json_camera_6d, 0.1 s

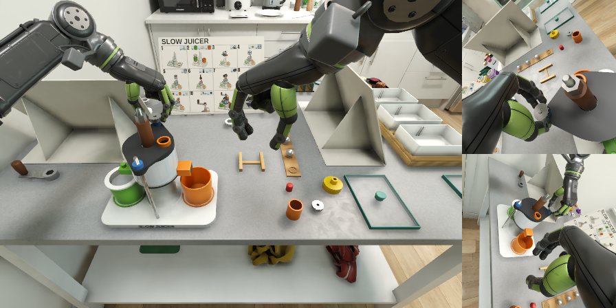R 44 -29 346, 0 75 67, -82 -38 43, 35, tips 15 22 125, 24 72 126, 7 72 125, -10 40 66, -22 39 60. L -184 -92 550, 1 75 66, -98 14 -15, 23, tips 16 -27 124, 24 -65 126, 6 -64 125, -10 -42 58, -22 -41 52. Base. Head 0 41. Camera 1337, 0 -75 -66
{"right": {"position": [0.044, -0.029, 0.346], "rotation": [-0.575, 0.545, -0.610, -0.818, -0.382, 0.430], "gripper": 0.035, "thumb": [0.015, 0.022, 0.125], "index": [0.024, 0.072, 0.126], "middle": [0.007, 0.072, 0.125], "ring": [-0.010, 0.040, 0.066], "little": [-0.022, 0.039, 0.060]}, "left": {"position": [-0.184, -0.092, 0.550], "rotation": [0.204, 0.649, -0.733, -0.979, 0.140, -0.148], "gripper": 0.023, "thumb": [0.016, -0.027, 0.124], "index": [0.024, -0.065, 0.126], "middle": [0.006, -0.064, 0.125], "ring": [-0.010, -0.042, 0.058], "little": [-0.022, -0.041, 0.052]}, "base": [0.000, 0.000, 0.000], "head": [0.000, 0.722]}

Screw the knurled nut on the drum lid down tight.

{"right": {"position": [0.044, -0.028, 0.345], "rotation": [-0.575, 0.546, -0.609, -0.818, -0.382, 0.430], "gripper": 0.035, "thumb": [0.015, 0.022, 0.125], "index": [0.024, 0.072, 0.126], "middle": [0.007, 0.071, 0.125], "ring": [-0.010, 0.041, 0.066], "little": [-0.021, 0.040, 0.059]}, "left": {"position": [-0.184, -0.091, 0.549], "rotation": [0.203, 0.652, -0.731, -0.979, 0.136, -0.150], "gripper": 0.008, "thumb": [0.014, -0.033, 0.122], "index": [0.023, -0.061, 0.125], "middle": [0.006, -0.063, 0.125], "ring": [-0.010, -0.042, 0.058], "little": [-0.022, -0.041, 0.052]}, "base": [0.000, 0.000, 0.000], "head": [-0.002, 0.723]}
